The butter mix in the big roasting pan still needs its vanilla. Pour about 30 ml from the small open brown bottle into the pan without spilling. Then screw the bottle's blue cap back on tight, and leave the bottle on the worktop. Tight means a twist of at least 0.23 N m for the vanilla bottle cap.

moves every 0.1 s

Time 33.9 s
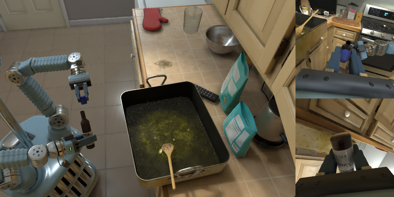C549 R439722392583519552447554565040e313701343 L426694420528513405404499472025e332703473

L493498496499502499500
hold
hold
hold
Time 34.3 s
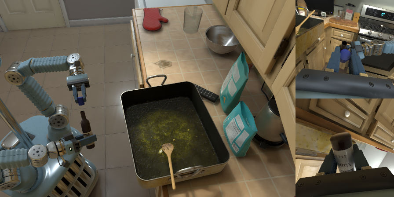C549 R439722392583519552447554565040e313701343 L425694419526512404404500474025e331703473

hold
hold
L500499501
hold
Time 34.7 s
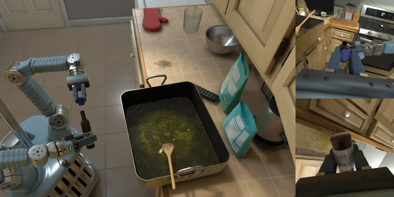C549 R439722392583519552447554565040e313701343 L425694419526512404404500474025e331703473

hold
hold
hold
hold
